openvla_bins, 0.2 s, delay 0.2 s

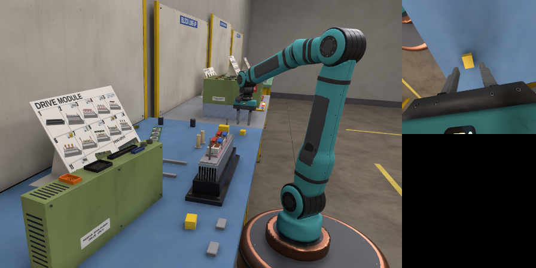R 222 -60 1534, -4 96 29, -94 -13 31, 45. Camera 433, 4 -96 -28

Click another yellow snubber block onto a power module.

127 143 132 128 128 128 105
